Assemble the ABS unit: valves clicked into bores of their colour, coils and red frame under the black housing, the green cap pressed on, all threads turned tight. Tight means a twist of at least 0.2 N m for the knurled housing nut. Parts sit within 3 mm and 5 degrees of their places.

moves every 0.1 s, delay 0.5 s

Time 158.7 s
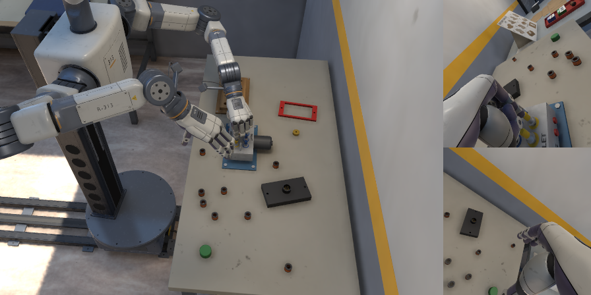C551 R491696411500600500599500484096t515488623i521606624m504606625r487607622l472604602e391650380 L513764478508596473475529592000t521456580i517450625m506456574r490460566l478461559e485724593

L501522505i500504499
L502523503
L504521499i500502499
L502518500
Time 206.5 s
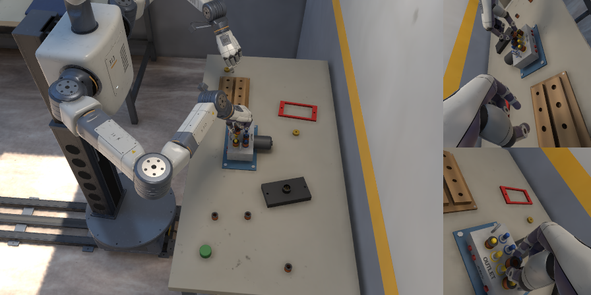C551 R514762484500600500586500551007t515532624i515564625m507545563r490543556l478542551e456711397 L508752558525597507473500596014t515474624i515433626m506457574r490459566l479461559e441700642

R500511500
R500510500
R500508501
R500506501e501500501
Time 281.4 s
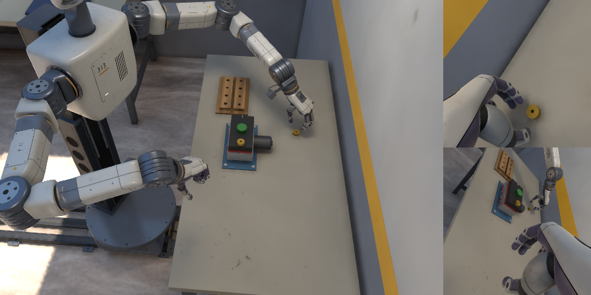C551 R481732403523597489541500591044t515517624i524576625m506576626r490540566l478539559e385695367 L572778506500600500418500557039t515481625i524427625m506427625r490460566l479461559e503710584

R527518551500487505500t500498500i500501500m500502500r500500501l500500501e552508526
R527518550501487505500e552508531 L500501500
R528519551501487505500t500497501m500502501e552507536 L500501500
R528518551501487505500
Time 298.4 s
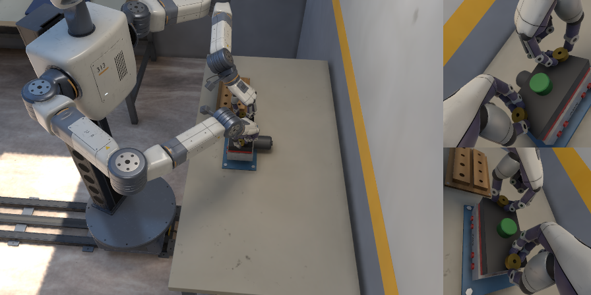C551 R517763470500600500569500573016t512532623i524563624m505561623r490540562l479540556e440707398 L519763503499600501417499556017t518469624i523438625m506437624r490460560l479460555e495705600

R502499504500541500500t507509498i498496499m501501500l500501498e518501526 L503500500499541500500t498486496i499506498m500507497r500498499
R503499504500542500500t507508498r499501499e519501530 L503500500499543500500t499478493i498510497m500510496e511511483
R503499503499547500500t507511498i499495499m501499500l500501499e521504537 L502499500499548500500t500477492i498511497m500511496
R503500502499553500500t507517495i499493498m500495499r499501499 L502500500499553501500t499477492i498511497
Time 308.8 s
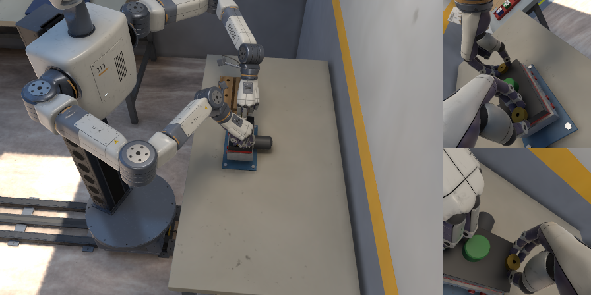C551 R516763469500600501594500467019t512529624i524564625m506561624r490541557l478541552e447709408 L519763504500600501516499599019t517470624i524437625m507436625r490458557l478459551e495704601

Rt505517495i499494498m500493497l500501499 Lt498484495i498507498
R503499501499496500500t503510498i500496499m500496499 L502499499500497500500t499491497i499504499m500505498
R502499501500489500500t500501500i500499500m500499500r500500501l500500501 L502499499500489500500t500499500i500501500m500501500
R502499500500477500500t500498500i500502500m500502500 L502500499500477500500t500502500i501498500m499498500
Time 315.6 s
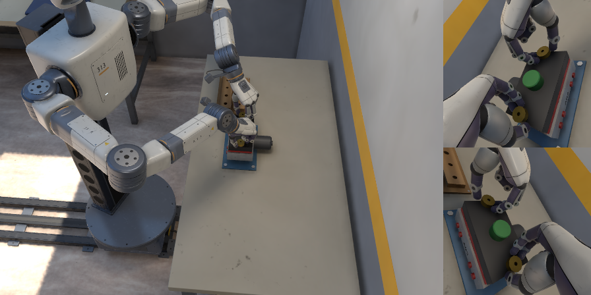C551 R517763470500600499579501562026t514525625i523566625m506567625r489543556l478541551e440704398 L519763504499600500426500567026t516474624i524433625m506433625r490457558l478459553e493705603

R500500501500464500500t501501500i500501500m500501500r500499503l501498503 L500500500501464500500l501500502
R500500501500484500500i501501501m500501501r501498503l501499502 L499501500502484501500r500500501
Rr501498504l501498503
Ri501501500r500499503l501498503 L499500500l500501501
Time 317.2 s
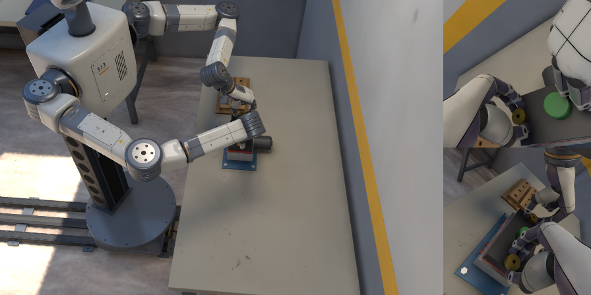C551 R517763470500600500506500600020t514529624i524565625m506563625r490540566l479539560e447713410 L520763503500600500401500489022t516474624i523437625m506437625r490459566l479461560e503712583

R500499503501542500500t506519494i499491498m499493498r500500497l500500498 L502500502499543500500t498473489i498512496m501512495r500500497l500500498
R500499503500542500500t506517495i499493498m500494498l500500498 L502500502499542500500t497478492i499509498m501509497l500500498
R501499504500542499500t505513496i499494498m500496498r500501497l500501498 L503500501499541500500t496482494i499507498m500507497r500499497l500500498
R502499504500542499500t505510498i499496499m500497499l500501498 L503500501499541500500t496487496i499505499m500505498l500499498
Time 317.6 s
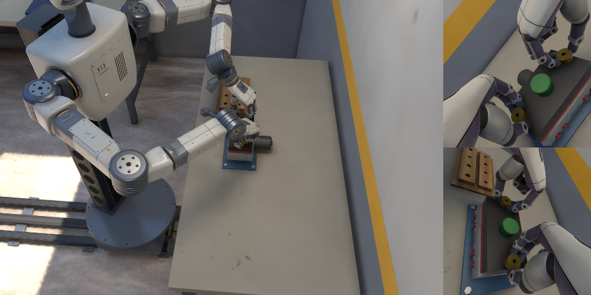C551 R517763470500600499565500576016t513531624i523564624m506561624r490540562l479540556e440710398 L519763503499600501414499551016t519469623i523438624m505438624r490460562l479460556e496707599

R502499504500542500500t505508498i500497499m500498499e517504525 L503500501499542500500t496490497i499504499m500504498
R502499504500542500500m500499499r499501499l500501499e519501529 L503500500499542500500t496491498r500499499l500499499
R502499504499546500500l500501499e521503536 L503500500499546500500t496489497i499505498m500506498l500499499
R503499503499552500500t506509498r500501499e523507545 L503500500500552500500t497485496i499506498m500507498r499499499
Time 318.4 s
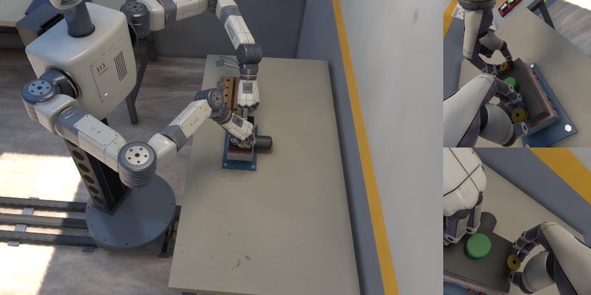C551 R516763470500600501596500472018t513529624i524564625m506561625r490541557l478541552e446710407 L519763503500600501511499599019t517471624i523437625m506437625r490459557l478459552e494703602

Rt507513496i499495498m500496498 L502500499t497485495i499507497m499507497
R503500502500499500500t505509498i499497499m500497499 L502500499500499500500t498490497i499504499m500505498
R503500502500492500500t502503500i500499500m500499500 L503500499500493500500t499496499i500501499m500502499r500501500
R503499501500483500500t500499500i500501500m500501500 L503500499500483500500t500501500i500499500m500499500
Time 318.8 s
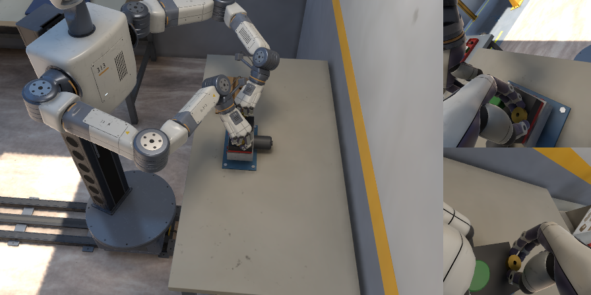C551 R516763470500600500567500426018t512529624i523563625m506561625r490543556l478542551e452712420 L519763504500600500562500578018t516470624i523437625m506436625r490458556l478458551e500706592

R503500501500468500500t500497500i500503500m500503500e490491475 L502500500500468500500t500503500i500497500m500497500
R502500501500455501500t500497500i500504500m500504500 L502500500500455500500t500504500i500497500m500497500
R500500500500451500500i500503500 L501500500500451500500
R500500499500454500500m500501500 L500500500500454499500t500501500i499500500m500498500
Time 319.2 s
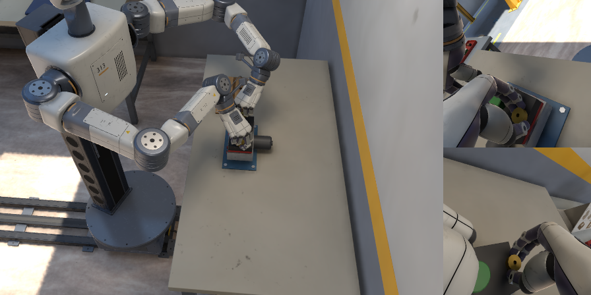C551 R516763470500600500567500426018t512529624i523564625m506562625r490543556l478542551e452713420 L519763503500600500562500578019t516471624i524438625m507437625r490457556l478458551e500706591

R500500499500458500500t500500499e483495474 L499501500500458500500
R501500499500459500500 L499501500500459500500
R500500500500458500500e489487483 L500501500500459500500i500499500r500501502l500501501e497506504
R500501499500458500500t501500500m500501500r500499502l500499501 L500501500500459500500
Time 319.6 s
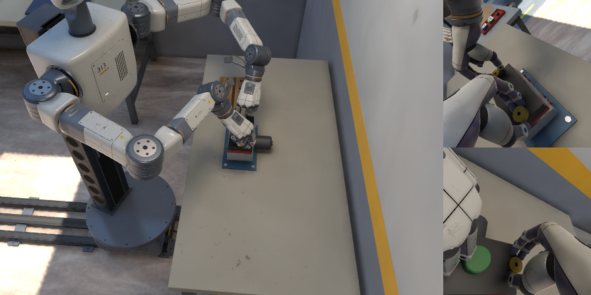C551 R517763471500600500593500464026t512525624i523567625m505565625r490543556l478542551e449710411 L520763504500600501520499598026t516474624i524433625m507433625r490458556l478458551e496704599

R501499499500459500500m500502500r500498503l501498502 L501500500500458500500l500501501
R502500499501460500500r500498503l501498503 L501500500500459499500r500500502l500500501
R502500499501459500500t501501500r500498503l501498503 L501500499500459499500i500499500l501500501
R501501500500458500500r500499503l500500502 L501501499500458500500t499500500r500500504l501502503e518507470
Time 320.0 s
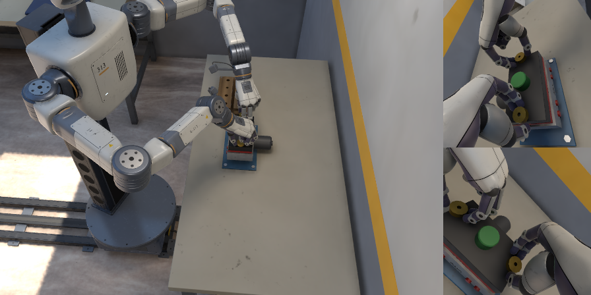C551 R517763471500600500598500521027t512525624i523568625m505566625r490543556l478542551e442708401 L519763503500600501463499593027t516475624i523434625m507432625r490458556l478458551e492702605

R500500500500456500500m501500500r500499503l500500502 L501500499500456500500r500501504l501502503
R500500500500453500500l500500502 L501500500501453500500r500501503
R501500500500448500500t501500500r500500502 L500501500501448500500r500500502l500500502
R500501501500454500500r500500502l500500502 L500501500501454500500r500500502
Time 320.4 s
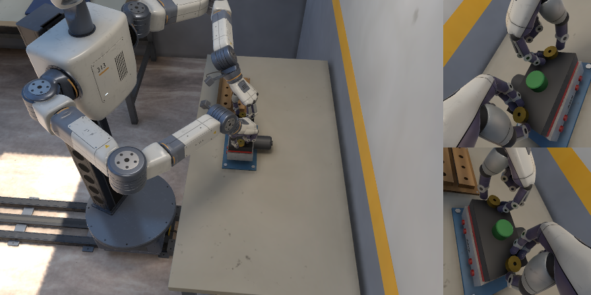C551 R517763470500600500571500570028t513525624i523568625m506568625r490541559l479540553e440706398 L519763504500600500419500559027t516475624i523433625m507432625r490459559l478459552e493706602

R500500501500472500500r500500502 L500501500501472500500l500500502
Rr500500502l500500502
Rr500500502 Lt501499500
R500499499500500500500
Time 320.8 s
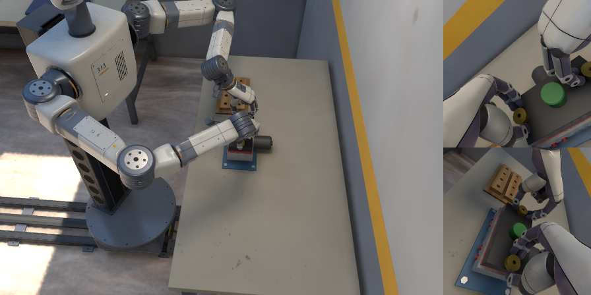C551 R517763470500600500517500599027t514526624i523568625m506568625r490540562l478539556e444712405 L520763503500600499400500501028t515475624i523432625m507432625r490460562l479461555e501710590

Rl501500501 Lt500499500
hold
R500501500500501500500t500503500i500497500m500496500 Lt500495500i500504500m500505500r500500502l501500502
R500500500500507500500i500496500 L500500500500507500500e499494505
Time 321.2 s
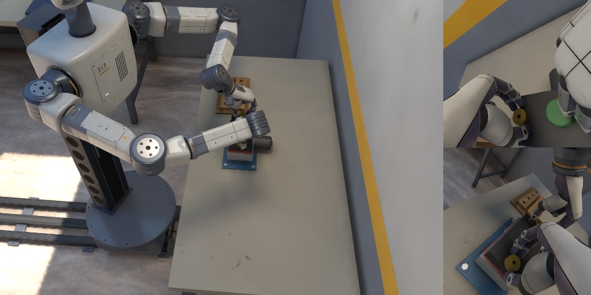C551 R517763471500600500483500599027t515525624i523568625m506568625r490540565l478539558e451713416 L520763504500600499406500467028t515475624i523432625m507432625r490460564l478461558e504714578

R500500500500516500500t500503500m500496500 L500501500500516500500i500504500
R501501500499531500500i500501500m500499500 L501501501500530500500t501492498i500501499m499502499r500500499
R500501500499544500500t502516496i499494498m499494497r500500499l500500499e479497464 L501501501500543500500t501482494i499505498m499506497r500500497l500500498
R500500500500548500500t504530489i498486495m499487494r500500497l500500497 L501501502500549500500t501476491i499508497m499509495
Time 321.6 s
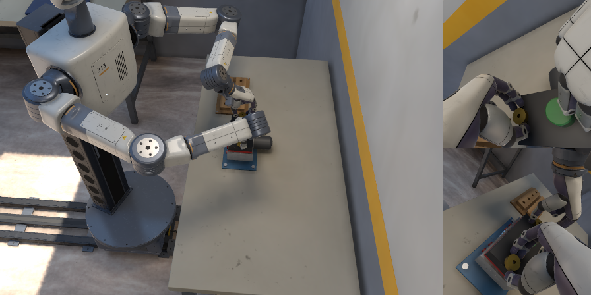C551 R517763470500600501483499599027t515525624i523568625m506568625r490540566l479539559e451713416 L520763503500600500405500467028t515475624i523432625m507432625r490460564l478461558e504714578

R499499501501545499500t505535484i498482493m499484492 L501500502500546499500t499475490i499509497m500510495r500500497l501500497
R500499502501542499500t506531486i498483494m500486493r500500497 L502500502500543499500t499473489i499511496m500511495r500500497l501499497
R500499503501541499500t506529487m500486494r500500497l501501498 L502500501499542500500t498473489i498512496m500512495r500500497e484486527
R500499503501541500500t507526490i497485495m500488495l501501498e498492496 L502500501499541500500i498511496r500500497l500500498
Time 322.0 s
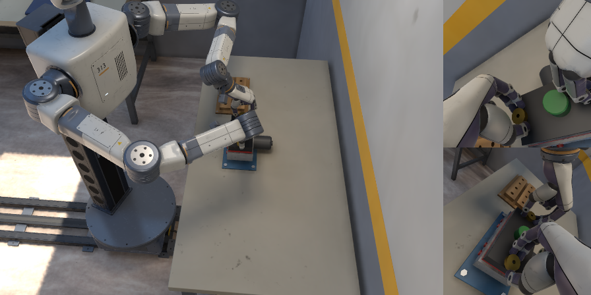C551 R517763470500600499513501599021t514528624i523565625m506563625r490540566l479539559e447714410 L519763503500600500400500495020t517472625i523436625m506437625r490460566l479461559e503711583

R500499503501541500500t507522492i498488497m499490497r500500497l501501498 L502500502499541500500t498475490i498510497m500511495r500500497l500500498
R501499503500541500500t507518494i498491497m499492497r500500497l500500498 L503500502499541500500t498476491i499509497m500510496l500500498
R501499503500541499500t506514496i499493498m499494498l500500498 L503500501499541500500t497478492i499508498r500499497l500499498
R501499504500541499500t505510498i499495499m500496499r500501497l500500498e514501518 L503500501499542500500t497480493m499509497l500499498
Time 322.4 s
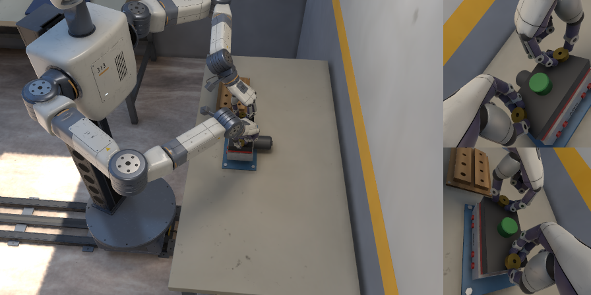C551 R517763469500600499568501574016t512532623i524564624m506561624r490540562l479539556e440709399 L519763503500600501416499554017t518469624i524438624m506437624r490460562l479460556e496707598

R502499504500542499500t505508498i499496499m500498499l500501498 L503500501499542499500t496481493i499507498m499508497
R502499504499542500500t505508498 L503500500499543500500t496483494i499506498r499499499l500499499
R502499503500545500500t505507498i499497499m500499499r499501499 L503500500499545500500t496484495m500507497
R503500503500550500500t506510498i500496499m500498499r499502500e522504541 L504500500499551500500r500498499
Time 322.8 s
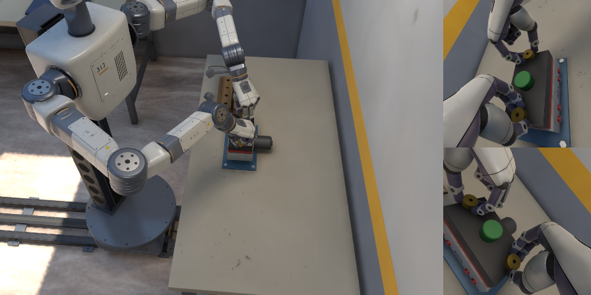C551 R517763469499600500597501526017t513530624i524563625m506561624r490540559l479540554e440707398 L519763503499600501458499591017t518469624i523438624m506437624r490460559l479460553e492703605

R503500503500549500500t506513497i500495499m500496499 L503500499499549500500t497483494m500508497
R502499503499532500500t507518495i499493498m500494498r500502499 L503499499499532500500t497480493i499509497m500511496
Lt497479493
Rt507516496i499494498 L502499498500503500500t497478492i498510497m500512496
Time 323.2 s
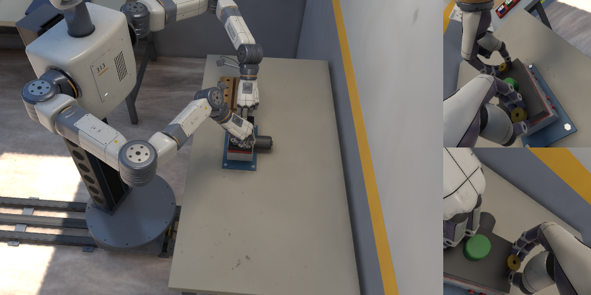C551 R516763470500600500595500470019t513529624i523563625m506562625r490541557l479541551e446709406 L519763504500600501514499599017t517469624i523437624m506436624r490459557l478459551e494703602

Rt507514496m500495498l500501500
Rt507513496i499495498 Lt498479493i498509498
Rt506511497m500496498 Lt498481494i499507498m499510496
R503499502500494500500t503505499i500498499m500498499 L503500499500494500500t499492498i500503499m500504499
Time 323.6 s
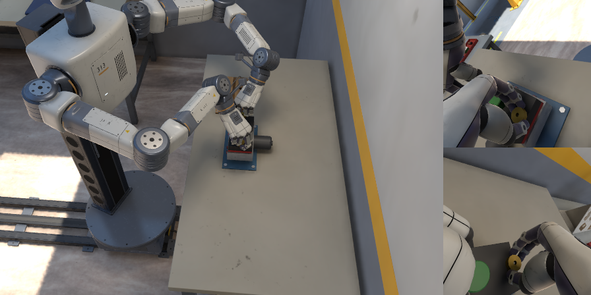C551 R516763470500600500566500425018t513529624i523563625m506562625r490543556l478541551e452711419 L519763504500600500562500578017t516469624i524437624m506436625r490457556l478458551e500706592

R503499502500486500500t499500500i501500500m500501500l500499500 L503500499500486500500t500501500i500499500m500499500
R503499501500472500500t500497500i500502500m500503500 L503500499500472500500t500502500i500497500m500497500
R503500501500458501500t500497500i500503500m500503500e485492467 L503501499500458499500t500503500e485491527
R501500500499452500500m500502500 L501501500500452499500
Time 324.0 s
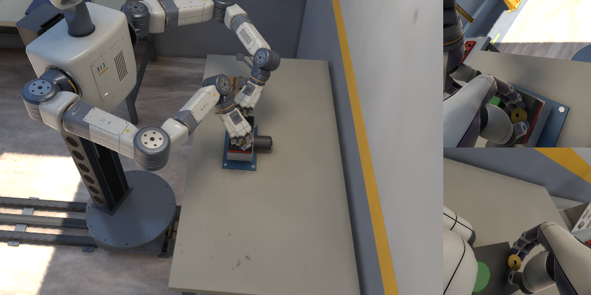C551 R516763470500600500566500425018t513529624i523563625m506562625r490543556l478542551e453711420 L519763504500600500563500577017t516470624i523438625m507436625r490457556l478458551e500707591

R500500500500454500500 L500500500499454500500m500499500
R500500499500457500500e482495472 L500501500499457500500
R501500499500458500500 L500501500500458500500
R501500499500459500500e488489482 L500500500500459500500
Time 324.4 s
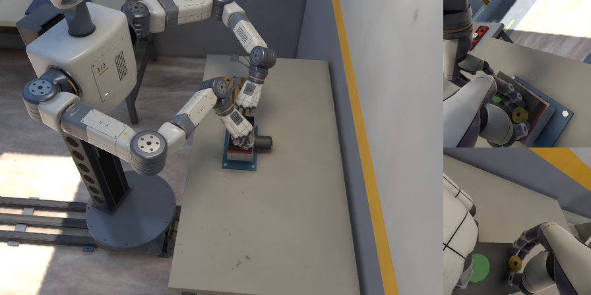C551 R517763470500600500583500445023t513527624i523565625m506564625r490543556l478541551e451711416 L520763503500600501541499591022t516472624i524435625m506434625r490457556l478458551e498706595

R500501499500459500500 L500500500500459500500
R501500499500459500500m500502500r500499502l501500501 L501501500500459500500
R501500499501459500500 L501500500500459499500i499500499
R502499500501459500500l501500501 L501500500500459499500
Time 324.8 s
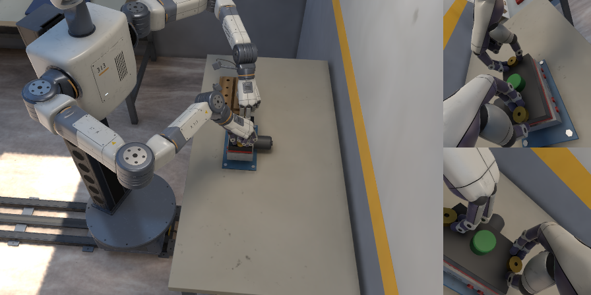C551 R517763471500600500600500504026t513525624i523567625m506566625r490543556l478541551e444708403 L520763503500600501480499598025t516473624i524435625m506433625r490457556l478458551e493703604

R501500499500459500500r500500501l500500501 L501500499500458500500
R500500500500457500500t501501500r500500502l500499502 L500500499500456500500
R500501500500455500500 L500500499500455500500t502498499
R501501500500449501500 L500501498500449500500t505497499i501501500
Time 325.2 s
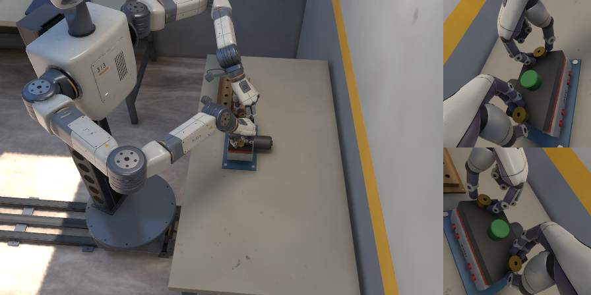C551 R517763470500600499582500557027t513525624i523567625m506567625r490543557l478541551e440705398 L519763504499600500431499572024t516473624i524435625m506433625r490457556l478458551e493703604

R501501500500449500500r500499501l501500501 L500500497500450500500t508497499e518514450
R500500500501466500500r500499501 L500500495500466500500t512497500
R500500499500486500500 L500499494t517498501
R499500498 Lt510498500
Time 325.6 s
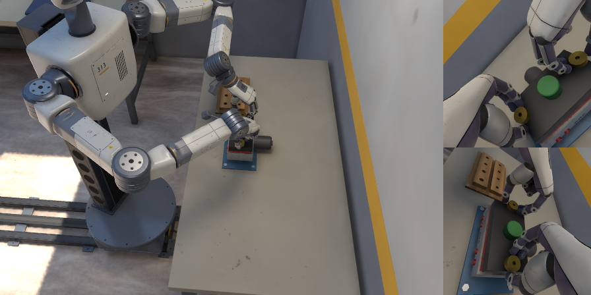C551 R517763470500600500538500592027t514525624i523567625m506568625r490542559l478541553e442710401 L520763504500600500402500522027t511475624i523434624m506433625r490457556l478458551e498708595

Ri500501500r500500501l500499501 Lt507497500i500500501
Rr500500502l500500502 Lt500499500
Rr500500503l500500503 Lt496501500
R500500499500502500500t501505500i500497500m501496500r500499505l500499504 L500500500501502500500t494503501i500502501m500504501r500503510l501503508
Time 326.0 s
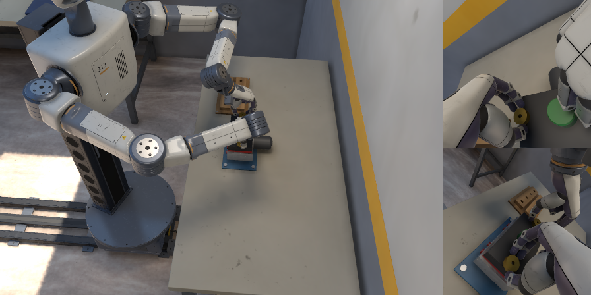C551 R517763471500600501484499599027t514525624i523567625m506567625r490541560l479540554e450713415 L520763504500600499405500468025t513475623i524435624m506433625r490457556l478458551e504713579

R500500499500508500500 L500500500501508500500t495491498i499502499m500504499r500502509l501502507
R500500500500518500500 L500500501500518500500t499476493i498509497m499510496r500501505l500501504
R500500501500534500500t500501499i500501500m500501500 L500501501500534501500t502463484i498515494m499515492r499499498l500499498
R500500501500546500500t502516495i499494498m499494497r500500498l501501499e478496462 L501500502500546500500t502463483i498516494m499515492e483486544
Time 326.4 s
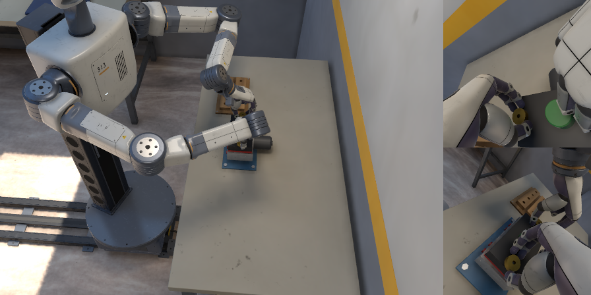C551 R517763471500600500483500599027t514526624i523568625m506567625r490541562l479540556e451713416 L520763503500600499406500467024t521473624i524435625m506433625r490457556l478458551e505713578

R499500501500548500500t504529489i498487496m499488495r500500497l501500497 L501500502500548500500t501463483i498517494m500516493r500500497l501499498
R499500502501544500500t506535484i498483494m499485493 L501500503499545499500t500465484m500516493r500500497l501499498
R500499503501542499500r500500497l501500497 L502500503499542500500t498469486i498514495m500515494l500499498
R500499503501541499500t507532486r500500497 L502500503499542500500t496473489i498511496m500512495r500499497l500500498e484485526
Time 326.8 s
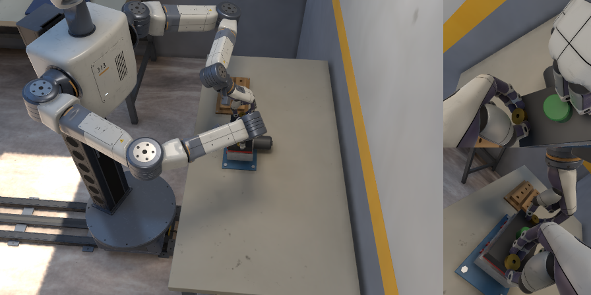C551 R517763470500600500500500600021t514529624i524565625m507564625r490540566l478539559e449713413 L519763503500600500401500483019t518471624i523438624m506437624r490459564l479461557e504712580

R500499504500541500500t508528488i497485495m500490496l501501498e499491497 L502500503500541500500t495479492i498508497m500509496l500500498
R501499504500541500500t508524491i497488497m500492497r500500497l500500498e503497503 L503500503499541500500t494484495i498505499m500507498r500499498
R501499504500541499500t508520493i498490497m500494498l500500498e507502509 L503501502499541500500t493488496i498503499m500505498r500499498l500499498
R501499504500541499500t508516495i498492498m500496499r500500497l500500498e510502513 L503500502499541500500t493491497i499503499m500504499
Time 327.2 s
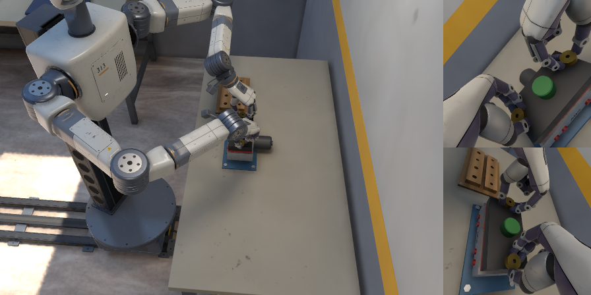C551 R517764469499600500559501581015t512532623i524564624m506561623r490540563l479539557e441710400 L519763503500600501411500545014t521468623i524440624m506437624r490459560l479459554e497708596

R502499504500541500500t507511497i499494498m500498499l500501498e514503519 L504501502499541500500t494492497i499503499
R503499504500541500500t507508498i499496499m500499500r499501498e517502524 L505501502499541500500t495490497i499504499m500506498
R503500504500542500500t506507498i499497499m501500500 L505500501499542500500t496485495i499506498m500509497
R503500504500546500500t506509498i499496499l500501499 L505500501499546500500t497480493i499509497m500511496
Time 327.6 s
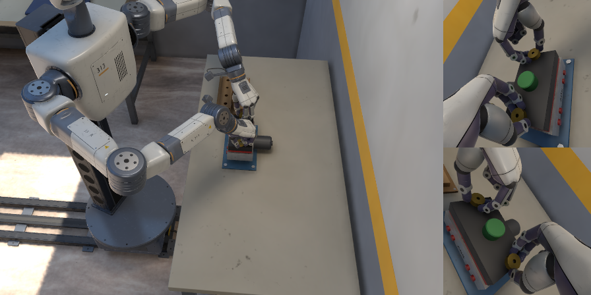C551 R517763469499600500593501537015t511532623i524564625m506561624r491540560l479539554e440706398 L519763503499600501448499585016t520469624i524439624m506437624r490458557l479459552e492703604

R504500504500552500500t506513497i499495499m500498499r500502499 L505500500499552500500t497479493
R503499504499547500500t507518495i499493498m500495498e520506543 L504500499499547500500t497479493i498510497m500512495
R503499503499528500500t507520494i499493498m500494498l500501500e512501527 L504500499499528500500t497480493r499499500
L504500498500510500500t496482494i498508498m500511496
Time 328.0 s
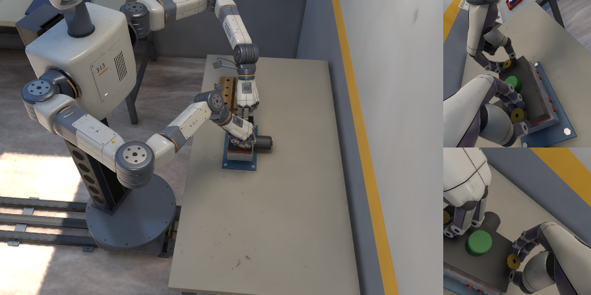C551 R516763469500600501598500481018t512530624i524564625m506561624r490541557l479540552e444707404 L518763503500600501502499600018t518470624i524438625m506436625r490458556l478458551e493702603

Rt507517495i499494498 Lt496483495m500510497
Rt507516495 Lt496485495i498507498
R504500501499499500500t506512497i499495499m500495498 L504500499499499500500t497488496i499505498m499507497
R504500501500493500500t502505499i500498499m500498499 L504500499499493500500t499495499i499502499m500503499
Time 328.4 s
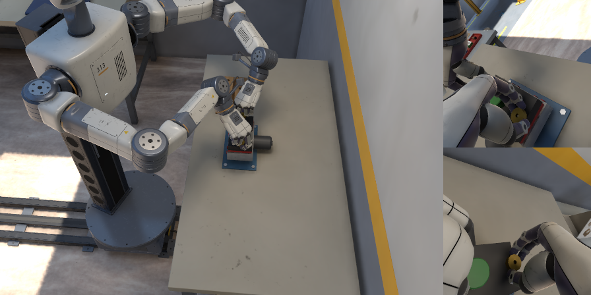C551 R516763470500600500568500427018t512530624i523564625m506562625r490542556l478541551e452711418 L519763504500600500560500580016t518469624i524439624m506436625r490458556l478458551e499705593

R504500501500484500500t500499500i500501500m500501500 L504500499500484500500t500501500i500499500m500499500
R504500501500469500500t500497500i500503500m500503500 L504501498500469500500t500503500i500497500m500497500
R503500501500456500500i500504500m500504500e484492466 L503501499500455500500t500503500
R501500500500452500500i500502500m500502500 L501501500500451500500
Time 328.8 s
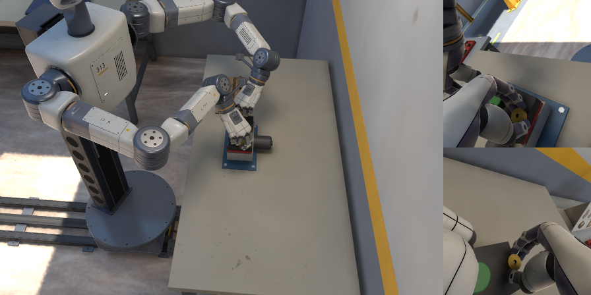C551 R516763470500600500566500425018t512531624i523564625m506563625r490543556l478542551e453711420 L519763504500600501563500577017t518470624i524439625m507436625r490457556l478458551e500705591

R499500499500454500500 L500501500500455499500m500498500
R500500499500457500500i500499500e483494473 L501501500500458499500
R501500499500459500500 L501501500500459500500
R501500499500459500500e489487483 L500501500500459500500
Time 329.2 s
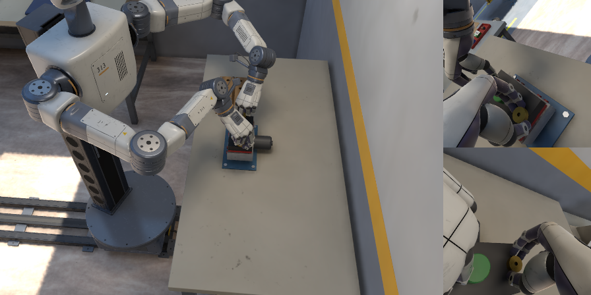C551 R517763470500600500585500447024t512527624i523566625m506565625r490543556l478542551e451710415 L520763503500600500538500592022t518472624i524436625m507434625r490457556l478458551e498705595

R501501499500459500500 L500501500500459500500
R502500498500459500500 L500501500500459500500
R501500499501460500500t499502499 L502501500499460500500
R502500500501460500500 L502501500500460499500i499500500
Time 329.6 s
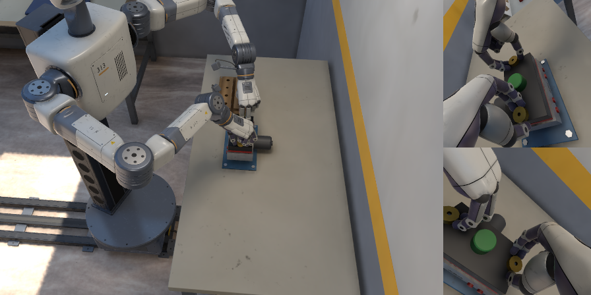C551 R517763471500600500600500506026t512526624i523567625m506566625r490543556l478542551e444707403 L520763503500600501477499597025t518473624i524435625m506432625r490457556l478458551e493702604

R502501500500459500500 L501501500500458500500m500501500
R501500500500457500500 L500501499500457500500
R500500500500454500500 L500501498500454500500t504498499
R501500500500449501500t500502500 L500501497501449500500t507497499e522512450
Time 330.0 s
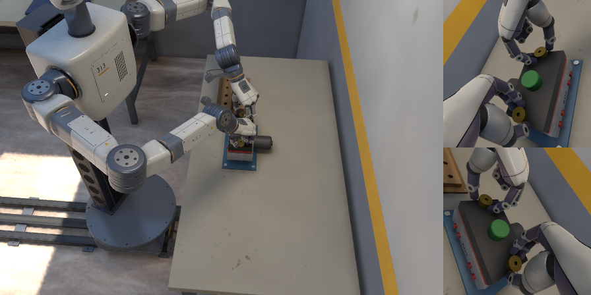C551 R517763470500600499581501558025t513526624i523566625m506566625r490543556l478542551e441704398 L519763503499600500429499571025t518473624i524435625m506432625r490457556l478458551e493703604

R501500500500450501500 L499500496500450501500t511497499i501500500
R500500500501467501500 L499500495500468500500t515497500
L500501497501487500500t511498500
Lt506497500
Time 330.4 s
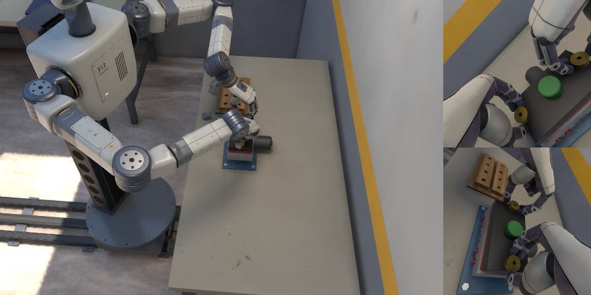C551 R517763470500600500537500593025t512526624i523566625m506566625r490543556l478542551e442710401 L520763504500600500402500521026t511475624i524435625m506433625r490457556l478458551e498708595

Rt501499500m500501500r500499501l500499501 Lt503498500
Rt501498500r500499502 Lt500499500
Lt498500500
R500501500500502500500t503504501i500497501m500496501r500498509l501498508 L500500500500502501500t493502501i499500501m500501501r501503510l501503509
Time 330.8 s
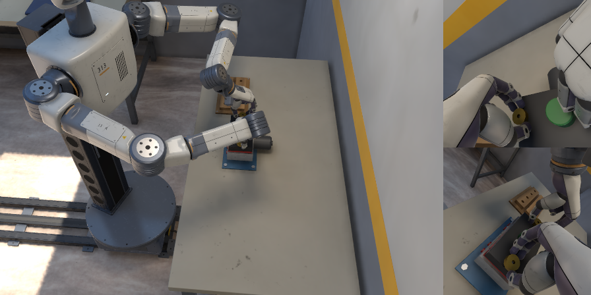C551 R517763470500600501483499599024t512528624i523566625m506566625r490543556l478542551e450712415 L520763503501600499405500468025t520474623i524435625m506433625r490457556l478458551e504712579

R500500500500509500500t502504501 L500500501500509501500t493491498i499504499m500505499r501503509l501503508
R500500500499520500500m500496500 L500501501500520500500t496476492i498511497m499511496r500501505l501501504
R500500500499535500500t502504499i500499499m500499499r500501501l500500501 L500501501500535500500t501462483i497518493m499518492r500500497l500499498
R500501500500547499500t502509497i500497498m500498498r500500497l500500497e477495462 L501500501500546500500t501463483i497516494r500500497l501500497e484487544
